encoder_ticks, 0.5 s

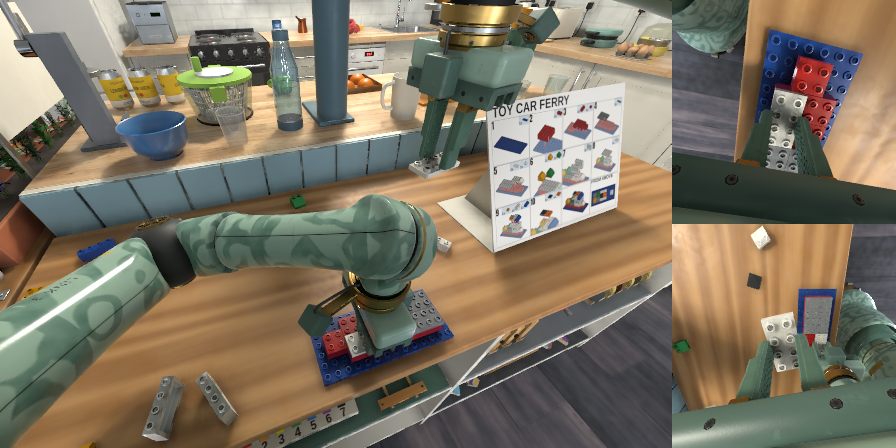R joints 130 15 -89 73 -115 129 -117, 552 -61 271, 0 1 -100, -74 -67 0, 24. L joints 84 11 -74 114 128 -139 -91, 403 -1 44, 1 1 -100, 87 49 1, 24. Torso joints 197. Base. Head 10 42. Camera 214 15 435, 73 13 -67, 17 -98 0
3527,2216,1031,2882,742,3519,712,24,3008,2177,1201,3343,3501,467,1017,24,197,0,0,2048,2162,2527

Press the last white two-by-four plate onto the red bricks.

3527,2216,1031,2882,742,3519,712,0,3009,2176,1201,3340,3505,469,1015,39,197,0,0,2048,2162,2527
